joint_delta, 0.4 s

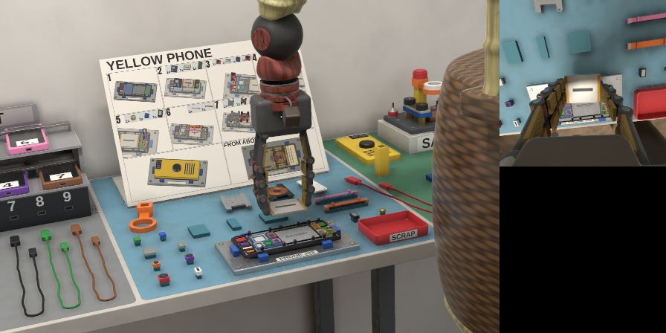R joints -19 31 46 89 -1 12 37, 495 156 871, 2 0 -100, -29 -96 0, 61. Torso joints 412. Base. Camera -623 825 1386, 83 -45 -33, -50 -87 -7

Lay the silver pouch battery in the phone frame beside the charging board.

R470483525537516462464496 B500500500
